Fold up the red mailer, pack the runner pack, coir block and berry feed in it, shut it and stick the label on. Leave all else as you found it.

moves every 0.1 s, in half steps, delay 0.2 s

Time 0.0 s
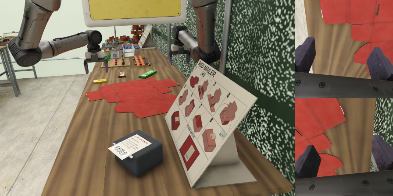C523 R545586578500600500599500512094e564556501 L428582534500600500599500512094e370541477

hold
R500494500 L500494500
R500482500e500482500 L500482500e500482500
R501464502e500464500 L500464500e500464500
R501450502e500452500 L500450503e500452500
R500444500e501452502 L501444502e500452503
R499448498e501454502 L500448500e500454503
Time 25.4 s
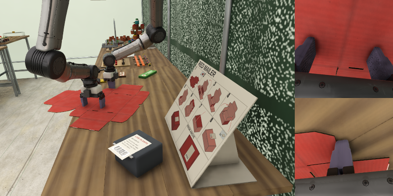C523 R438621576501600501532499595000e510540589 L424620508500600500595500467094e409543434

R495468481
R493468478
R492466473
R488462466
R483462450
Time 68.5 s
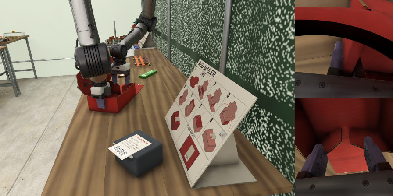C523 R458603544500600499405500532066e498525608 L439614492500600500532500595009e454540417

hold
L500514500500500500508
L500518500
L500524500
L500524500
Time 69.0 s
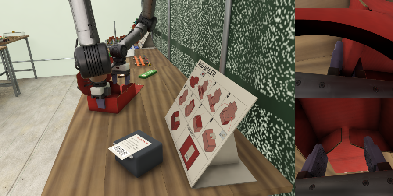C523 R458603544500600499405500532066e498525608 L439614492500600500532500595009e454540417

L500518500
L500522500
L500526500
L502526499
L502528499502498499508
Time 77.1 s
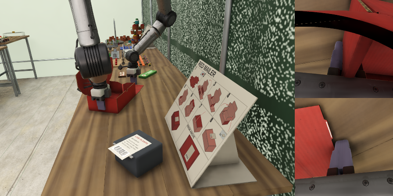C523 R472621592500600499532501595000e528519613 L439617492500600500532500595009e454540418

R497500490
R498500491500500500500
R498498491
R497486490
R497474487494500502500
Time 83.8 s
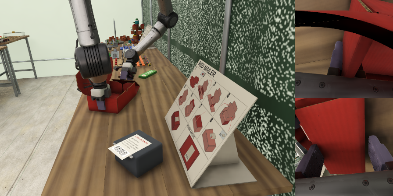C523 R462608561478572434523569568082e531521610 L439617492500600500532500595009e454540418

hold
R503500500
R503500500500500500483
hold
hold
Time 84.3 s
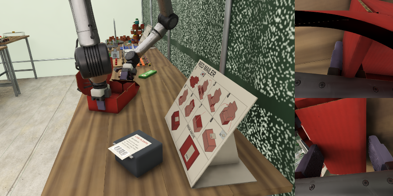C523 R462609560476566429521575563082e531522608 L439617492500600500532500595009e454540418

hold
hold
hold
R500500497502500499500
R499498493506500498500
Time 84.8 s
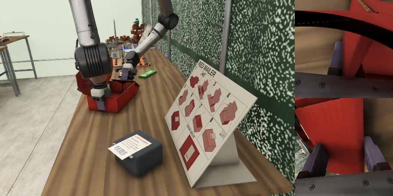C523 R462609560476566429521575563065e531522608 L439617492500600500532500595009e454540418

R499494488512500496500
R496490482516500495500
R494484479519500492500
R493480475524500491500
R492480471527500492500
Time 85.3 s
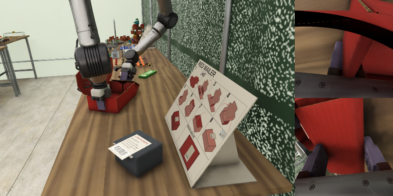C523 R461608559478572434523569568065e530521610 L439617492500600500532500595009e454540418

R490482465533500490500
R489484460536500487500
R487488457539500487500
R488492459537500489500e467540465
R488496459533500490500e462538464
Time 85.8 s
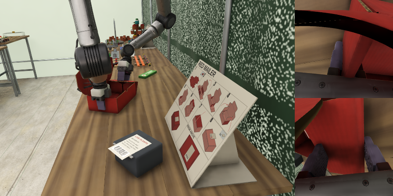C523 R459603551486588455528547584065e527523609 L439617492500600500532500595009e454540418

R487500464528500491500
R491500476518502494500
hold
hold
hold
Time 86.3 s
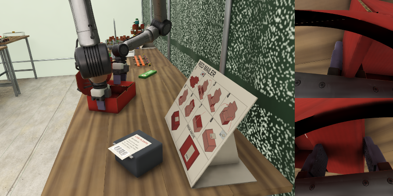C523 R456602543493598480531521593066e519531601 L439617492500600500532500595009e454540418

R499514496509500498500
R501526494521500494500
R500536497524500491500
R504544502519500492500
R506550508513500494500
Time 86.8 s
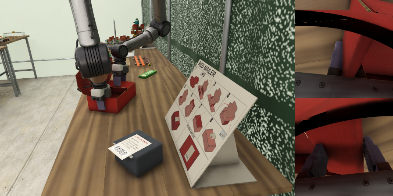C523 R456604543496599488532512594066e517533598 L439617492500600500532500595009e454540418

R508546514509500498500
R506530513
hold
hold
hold
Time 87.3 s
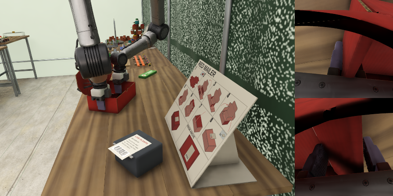C523 R457614545500600500532500595065e515537594 L439617492500600500532500595009e454540418

R503500510509500495460
R508502519519500492460
R509502524524500491460
R509502524522500493500
R506500518515500496460
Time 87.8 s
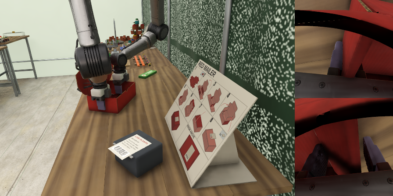C523 R457615546502600505532494595065e514537593 L439617492500600500532500595009e454540418

R505500509506500498460
R502500503502500499460
R503500508502500499464
hold
hold
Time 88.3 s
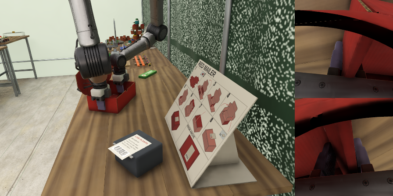C523 R458615548505599515531484594032e513538592 L439617492500600500532500595009e454540418

hold
hold
R499506493497502500500
R500508490490502503500e501496507
R499508488484500505500
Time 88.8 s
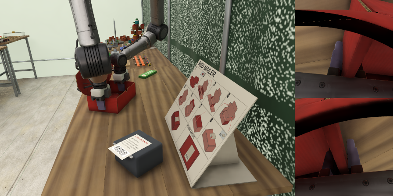C523 R458614550504599513531486594015e513537593 L439617492500600500531500595009e454540418

R499510488484500505500
R500510490490502503500
hold
hold
R498510491498502501508
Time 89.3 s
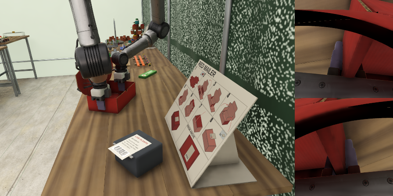C523 R458615549500600500532500595009e516535596 L439617492500600500531500595009e454540418

R498514491
R498520491
R499526493
R501524492
R501518492
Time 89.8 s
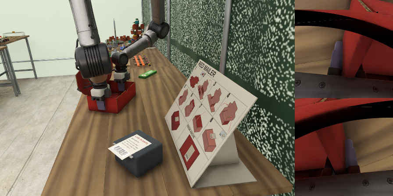C523 R458615549500600501532499595009e515535596 L439617492500600500531500595009e454540418

R501520492
R501524492497500500508
R501526492
hold
R501528492
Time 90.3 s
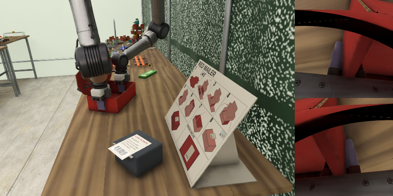C523 R458617549500600501532499595010e515535595 L439617492500600500531500595009e454540418

hold
hold
R501530492
hold
R501532492
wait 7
R501532492497500500518 L502518499502500499519
hold
hold
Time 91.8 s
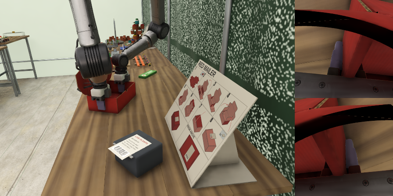C523 R458617549500600501532500595010e515536595 L439617492500600500531500595009e454540418

hold
L502518499500500500500
L500518497
hold
hold
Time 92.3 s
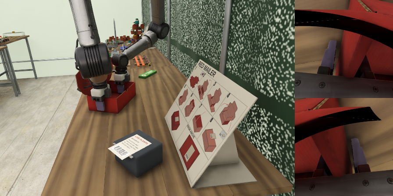C523 R458617549500600499532501595028e515535595 L439617493500600501531499595028e454540418

R504488492 L503480498
R507446492 L505440496
R507410492 L509410498
R507396499e511474530 L507402499
R506396498e506476531 L506402501
R506404498e504480525 L506410498
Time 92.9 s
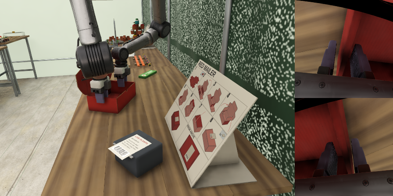C523 R459605548500600499532501595028e518534598 L440604492500600500531500595028e456539415

R503438498e503488513 L504444499
R502476499e501494504
L500498500
L500502500
hold
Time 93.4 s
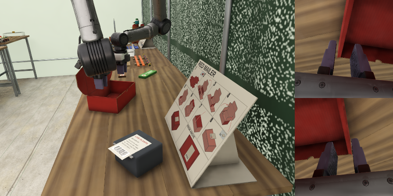C523 R460588548500600499532501595028e519530603 L441589492500600500531500595028e459536412

hold
R499502498 L498502501
R499504498 L498504501
hold
hold
hold
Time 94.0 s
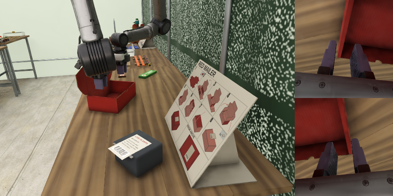C523 R460589548500600499532501595028e519530603 L441589492500600500531500595028e459536412

R500496500 L500496500
R500484500e497484500 L500484500e494486499
R498468501e497468500 L500468500e494468499
R498454501e500456500 L500454500e497456500
R500448500e500456500 L500448500e500456500
R502452499e500456500 L502452499e500456500
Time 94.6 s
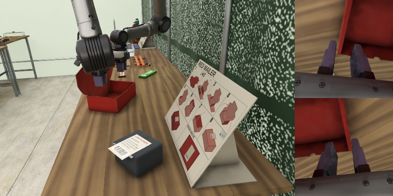C523 R460584548500600499532501595028e519527603 L441584492500600500531500595028e458533412

R500458500e499458498 L500458500e500456500
R500460500e499458498 L500460500e500458500
R500464500e499460498 L500464500e498458501
R500474500e498462497 L500474500e498462501
L500490500
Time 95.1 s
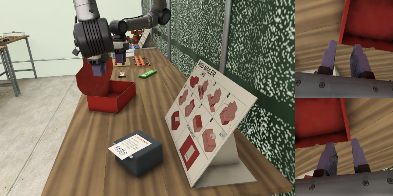C523 R460572548500600499532501595028e519515603 L441572492500600500531500595028e458522412

hold
hold
hold
hold
R516518543501482502540
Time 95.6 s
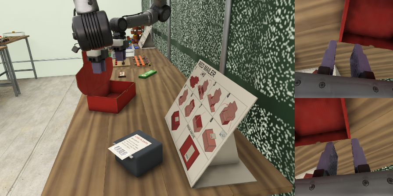C523 R460569547500600499532501595028e519511603 L441570492500600500531500595028e458517412

R534538588501464502540
R547546618502454499540
R546546614500452500540
R543546609500452500540
R545546609500454500533e525442541
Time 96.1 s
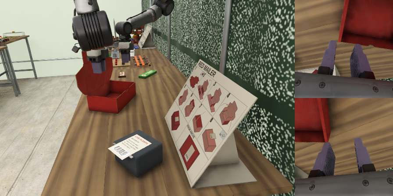C523 R466577565500600500508500600042e524502611 L441570492500600500531500595028e458517412

R544544611500454500500e518446536
R543544609501454502500e515454529
R543546609501454502500
R544546611500454500500
R544544611500452500500
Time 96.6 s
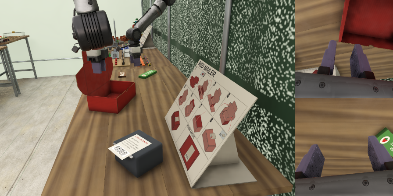C523 R478589593500600500467500594080e531488621 L441570492500600500531500595028e458517412

R543544609501452502500
R543544609501452502500
R543544609502454499500
R541542600502458499500
R536538588500460500500e458508505
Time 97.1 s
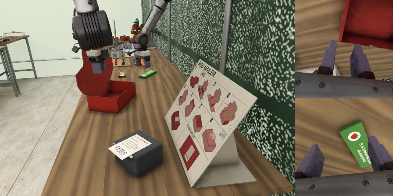C523 R489600621499600500431500572080e530483625 L441570492500600500531500595028e458517412

R526528569501468502500e461508503
R511512540
hold
R502502499
hold
